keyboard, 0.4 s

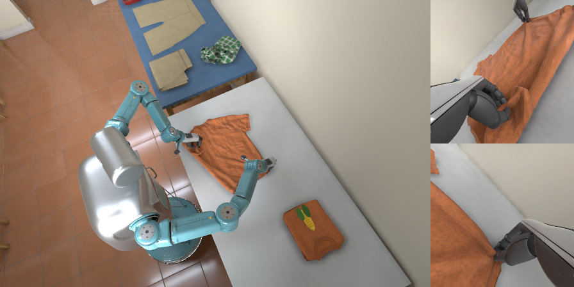R 122 1301 511, 0 100 0, 86 0 52, 0, tips 14 40 125, 22 49 125, 7 52 126. L -279 1302 666, -3 100 -1, -91 -3 -42, 10, tips 16 -40 120, 20 -62 123, 5 -67 124. Base. Camera 2118, -11 88 46, 99 12 0

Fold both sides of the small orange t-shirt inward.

L> a5 f1 s2 x10 thumb 1 -9 -3 index 0 9 -2 middle 0 7 -1
